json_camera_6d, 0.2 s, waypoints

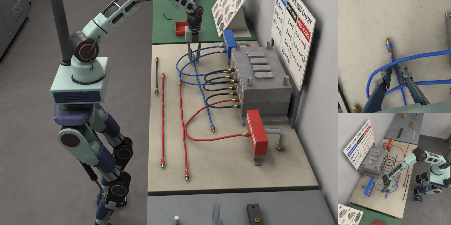R 135 -292 2105, 4 75 67, 100 -6 2, 24. Base. Camera 1095, -3 -79 -61
{"arm": {"position": [0.135, -0.292, 2.105], "rotation": [-0.052, -0.663, 0.747, 0.998, -0.062, 0.015], "gripper": 0.024}, "base": [0.000, 0.000, 0.000]}

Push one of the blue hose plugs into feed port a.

{"arm": {"position": [0.135, -0.290, 2.114], "rotation": [-0.052, -0.663, 0.747, 0.998, -0.064, 0.013], "gripper": 0.024}, "base": [0.000, 0.000, 0.000]}
